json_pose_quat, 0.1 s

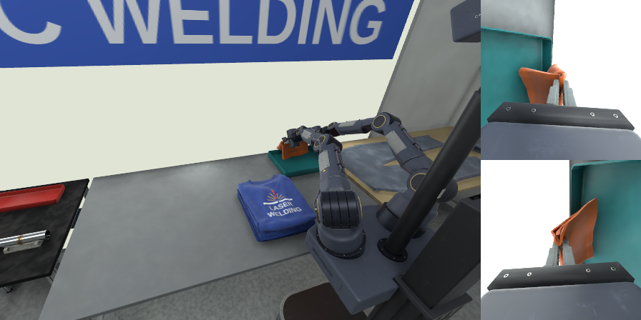R 817 -197 945, 74 30 -61, -63 0 -77, 7. L 818 -49 944, 77 1 -63, 63 0 77, 7. Base. Camera -304 653 1614, 80 -28 -54, -31 -95 3
{"right": {"position": [0.817, -0.197, 0.945], "rotation": [0.394, -0.678, 0.586, -0.204], "gripper": 0.007}, "left": {"position": [0.818, -0.049, 0.944], "rotation": [0.301, 0.637, 0.641, 0.305], "gripper": 0.007}, "base": [0.000, 0.000, 0.000]}

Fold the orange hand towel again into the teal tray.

{"right": {"position": [0.809, -0.197, 0.941], "rotation": [0.390, -0.679, 0.587, -0.202], "gripper": 0.004}, "left": {"position": [0.810, -0.048, 0.940], "rotation": [0.300, 0.638, 0.643, 0.301], "gripper": 0.005}}
